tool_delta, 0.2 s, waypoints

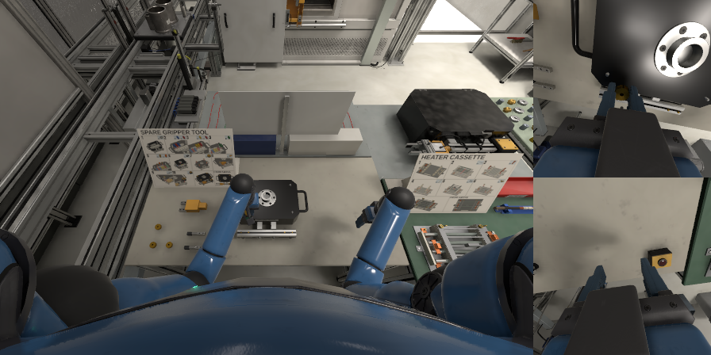R 399 775 268, 0 100 0, 100 0 0, 65. L -77 779 320, -1 100 0, 100 1 7, 25. Base. Head 0 58. Camera 906, 0 85 53, 100 0 0

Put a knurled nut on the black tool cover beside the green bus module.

R500500500 L501561500499500511487 B500500500 E500500
